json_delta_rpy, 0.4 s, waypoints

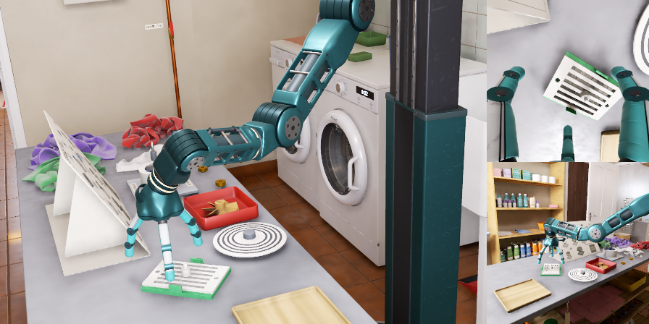R 578 267 879, 0 0 -100, -87 50 0, 148, tips 0 -83 153, 72 42 153, -72 42 153. Base. Camera 625 1483 1514, -17 -92 -35, -98 20 -7

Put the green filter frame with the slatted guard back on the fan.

{"arm": {"position": {"x": -1.3, "y": -0.6, "z": -29.2}, "thumb": {"thumb_x": 0.0, "thumb_y": 2.0, "thumb_z": 0.0}, "index": {"index_x": -2.0, "index_y": -1.0, "index_z": 0.0}, "middle": {"middle_x": 1.1, "middle_y": -0.5, "middle_z": 0.0}}}
